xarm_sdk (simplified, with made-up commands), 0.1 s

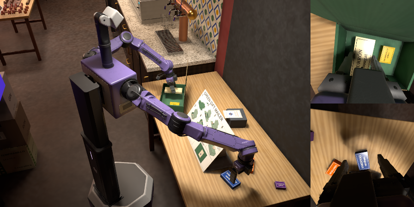R 282 -800 111, 0 0 -100, -99 16 0, 90. L 570 8 88, 18 -20 -96, -74 -67 0, 54. Base. Camera -570 -1200 1279, 48 61 -62, 77 -64 -3
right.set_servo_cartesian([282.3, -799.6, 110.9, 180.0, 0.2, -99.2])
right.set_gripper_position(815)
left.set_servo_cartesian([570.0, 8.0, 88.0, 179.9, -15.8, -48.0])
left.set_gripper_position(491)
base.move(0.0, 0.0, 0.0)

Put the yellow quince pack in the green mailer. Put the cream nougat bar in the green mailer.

right.set_servo_cartesian([282.3, -799.3, 111.2, 180.0, 0.1, -99.2])
left.set_servo_cartesian([569.4, 8.2, 41.5, 180.0, -16.0, -48.1])
left.set_gripper_position(403)
base.move(-0.1, 0.0, 0.0)
